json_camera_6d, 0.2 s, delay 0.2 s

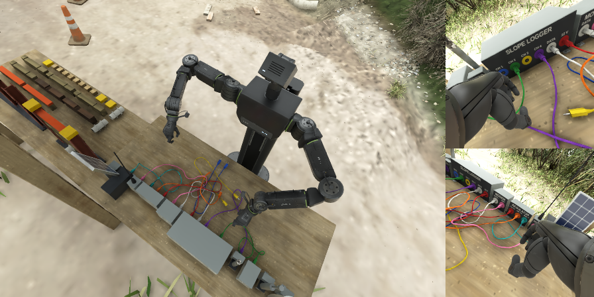R -267 -49 1194, 14 63 77, -48 72 -50, 15, tips 14 20 91, 14 59 92, 5 37 62, -9 34 55, -19 34 49. L 70 354 1093, -25 26 93, 51 -78 35, 15, tips 14 -20 91, 14 -59 92, 5 -37 63, -8 -34 55, -18 -34 49. Base. Camera 1182, 9 -52 -85
{"right": {"position": [-0.267, -0.049, 1.194], "rotation": [0.864, 0.301, -0.402, -0.483, 0.720, -0.499], "gripper": 0.015, "thumb": [0.014, 0.020, 0.091], "index": [0.014, 0.059, 0.092], "middle": [0.005, 0.037, 0.062], "ring": [-0.009, 0.034, 0.055], "little": [-0.019, 0.034, 0.049]}, "left": {"position": [0.070, 0.354, 1.093], "rotation": [-0.824, -0.563, -0.061, 0.510, -0.784, 0.353], "gripper": 0.015, "thumb": [0.014, -0.020, 0.091], "index": [0.014, -0.059, 0.092], "middle": [0.005, -0.037, 0.063], "ring": [-0.008, -0.034, 0.055], "little": [-0.018, -0.034, 0.049]}, "base": [0.000, 0.000, 0.000]}

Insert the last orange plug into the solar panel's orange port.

{"right": {"position": [-0.267, -0.049, 1.194], "rotation": [0.864, 0.302, -0.402, -0.483, 0.720, -0.499], "gripper": 0.015, "thumb": [0.014, 0.020, 0.091], "index": [0.014, 0.059, 0.092], "middle": [0.005, 0.037, 0.062], "ring": [-0.009, 0.034, 0.055], "little": [-0.018, 0.034, 0.048]}, "left": {"position": [0.043, 0.324, 1.115], "rotation": [-0.588, -0.805, 0.082, 0.786, -0.544, 0.294], "gripper": 0.015, "thumb": [0.014, -0.020, 0.091], "index": [0.014, -0.059, 0.092], "middle": [0.005, -0.037, 0.063], "ring": [-0.009, -0.034, 0.055], "little": [-0.018, -0.034, 0.049]}, "base": [0.000, 0.000, 0.000]}
